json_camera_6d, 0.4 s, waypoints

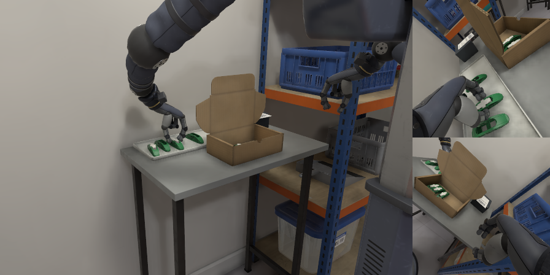R 402 -96 996, -5 92 39, -64 -33 69, 28, tips 15 25 124, 24 68 125, 6 68 125, -10 40 66, -21 39 59. L -111 3 1099, 0 95 32, -81 19 -55, 26, tips 15 -26 124, 24 -68 125, 7 -68 125, -10 -41 66, -21 -39 60. Base. Camera 395, 0 -95 -33
{"right": {"position": [0.402, -0.096, 0.996], "rotation": [-0.767, 0.217, -0.604, -0.639, -0.334, 0.693], "gripper": 0.028, "thumb": [0.015, 0.025, 0.124], "index": [0.024, 0.068, 0.125], "middle": [0.006, 0.068, 0.125], "ring": [-0.010, 0.040, 0.066], "little": [-0.021, 0.039, 0.059]}, "left": {"position": [-0.111, 0.003, 1.099], "rotation": [0.585, 0.264, -0.767, -0.811, 0.189, -0.553], "gripper": 0.026, "thumb": [0.015, -0.026, 0.124], "index": [0.024, -0.068, 0.125], "middle": [0.007, -0.068, 0.125], "ring": [-0.010, -0.041, 0.066], "little": [-0.021, -0.039, 0.060]}, "base": [0.000, 0.000, 0.000]}

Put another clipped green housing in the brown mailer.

{"right": {"position": [0.402, -0.096, 0.996], "rotation": [-0.767, 0.217, -0.604, -0.639, -0.334, 0.693], "gripper": 0.028, "thumb": [0.015, 0.025, 0.124], "index": [0.024, 0.068, 0.125], "middle": [0.006, 0.068, 0.125], "ring": [-0.010, 0.040, 0.067], "little": [-0.021, 0.039, 0.059]}, "left": {"position": [-0.110, 0.003, 1.100], "rotation": [0.584, 0.266, -0.767, -0.811, 0.189, -0.553], "gripper": 0.018, "thumb": [0.015, -0.030, 0.124], "index": [0.024, -0.063, 0.125], "middle": [0.007, -0.063, 0.125], "ring": [-0.010, -0.041, 0.066], "little": [-0.021, -0.039, 0.060]}, "base": [0.000, 0.000, 0.000]}
